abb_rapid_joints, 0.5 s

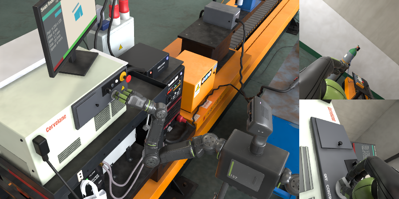R joints 60 48 34 122 0 -76 -64, 249 -650 1455, 1 -100 1, 72 2 69, 2, tips 20 39 124, 20 60 126, 4 52 124, -10 41 57, -21 40 52. L joints 53 57 17 113 82 -78 82, 435 326 1391, 47 -87 -15, -88 -45 -15, 96, tips 15 12 123, 21 -106 124, 4 -106 125, -13 -107 122, -28 -104 102. Torso joints 435. Camera 1120 113 2415, -63 -42 -65, -56 83 1
T_ROB_R: MoveAbsJ [59.9,48.0,34.0,121.9,-0.1,-76.0,-64.0], vmax, fine, tool0;
T_ROB_R: g_MoveTo 2.0;
T_ROB_R: Set_thumb [20.0,39.2,123.5];
T_ROB_R: Set_index [20.4,60.4,126.1];
T_ROB_R: Set_middle [4.2,51.9,123.9];
T_ROB_R: Set_ring [-9.8,40.8,57.3];
T_ROB_R: Set_little [-21.5,40.3,52.4];
T_ROB_L: MoveAbsJ [53.1,56.8,16.7,112.7,81.6,-77.6,82.4], vmax, fine, tool0;
T_ROB_L: g_MoveTo 96.0;
T_ROB_L: Set_thumb [15.0,12.0,123.1];
T_ROB_L: Set_index [21.1,-105.6,124.2];
T_ROB_L: Set_middle [4.0,-106.2,125.3];
T_ROB_L: Set_ring [-12.6,-106.9,121.5];
T_ROB_L: Set_little [-28.2,-104.4,102.2];
Set_torso [435.1];

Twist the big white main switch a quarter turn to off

T_ROB_R: MoveAbsJ [66.3,67.4,21.0,114.6,16.6,-99.1,-77.5], vmax, fine, tool0;
T_ROB_R: g_MoveTo 0.0;
T_ROB_R: Set_thumb [17.2,76.0,102.6];
T_ROB_R: Set_index [18.7,33.8,113.5];
T_ROB_R: Set_middle [5.1,38.1,115.2];
T_ROB_R: Set_ring [-9.8,41.5,56.5];
T_ROB_R: Set_little [-21.3,40.8,51.1];
T_ROB_L: MoveAbsJ [53.4,56.9,16.5,112.7,81.7,-77.7,82.6], vmax, fine, tool0;
Set_torso [434.0];
